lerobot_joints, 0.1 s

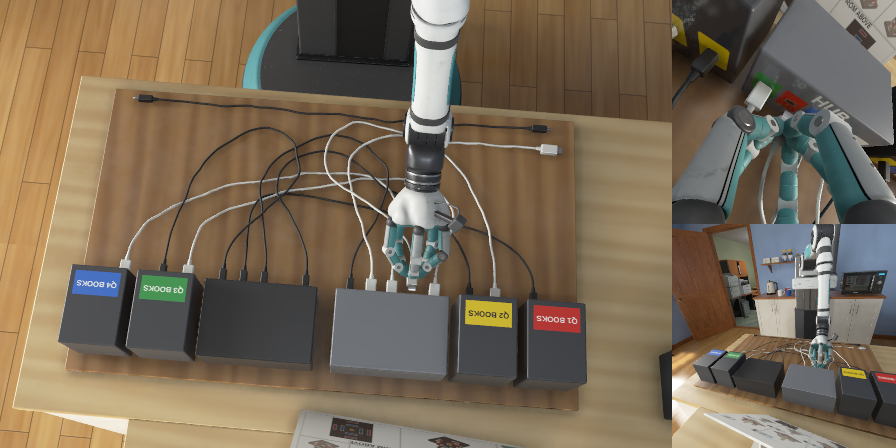R joints -18 70 98 22 -42 104, 705 139 67, 80 -1 -60, -21 -94 -26, 10, tips 0 -12 143, 9 -3 142, 6 9 142, -4 17 145, -14 -11 145. Torso joints 852. Base. Camera 1075 31 1412, -31 -2 -95, -7 100 0
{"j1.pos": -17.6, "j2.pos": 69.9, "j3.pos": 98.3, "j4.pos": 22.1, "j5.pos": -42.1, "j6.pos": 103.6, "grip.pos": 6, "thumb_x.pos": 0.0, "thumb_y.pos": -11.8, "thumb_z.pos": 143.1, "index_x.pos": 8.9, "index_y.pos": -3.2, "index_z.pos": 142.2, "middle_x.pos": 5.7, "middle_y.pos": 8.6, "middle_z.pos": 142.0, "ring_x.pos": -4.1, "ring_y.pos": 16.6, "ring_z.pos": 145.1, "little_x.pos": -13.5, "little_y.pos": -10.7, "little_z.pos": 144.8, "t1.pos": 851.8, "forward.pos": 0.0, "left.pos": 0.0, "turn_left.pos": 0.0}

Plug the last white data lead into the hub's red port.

{"j1.pos": -18.1, "j2.pos": 70.6, "j3.pos": 96.3, "j4.pos": 24.7, "j5.pos": -40.9, "j6.pos": 101.4, "grip.pos": 0, "thumb_x.pos": 0.0, "thumb_y.pos": -8.4, "thumb_z.pos": 141.2, "index_x.pos": 4.1, "index_y.pos": -1.5, "index_z.pos": 139.2, "middle_x.pos": 3.5, "middle_y.pos": 5.0, "middle_z.pos": 139.9, "ring_x.pos": -2.3, "ring_y.pos": 3.5, "ring_z.pos": 139.1, "little_x.pos": -4.7, "little_y.pos": -0.8, "little_z.pos": 138.8, "t1.pos": 851.8, "forward.pos": 0.0, "left.pos": 0.0, "turn_left.pos": 0.0}
